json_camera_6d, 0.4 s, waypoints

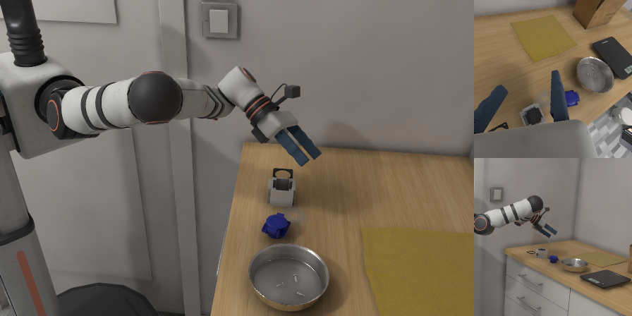R 136 1 964, 63 76 -17, -40 13 -91, 96. Camera 1608, 1 -82 -57
{"arm": {"position": [0.136, 0.001, 0.964], "rotation": [0.664, -0.642, -0.384, -0.399, 0.131, -0.908], "gripper": 0.096}}

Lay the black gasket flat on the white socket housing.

{"arm": {"position": [0.126, 0.017, 1.021], "rotation": [0.902, -0.398, -0.168, -0.083, 0.221, -0.972], "gripper": 0.096}}
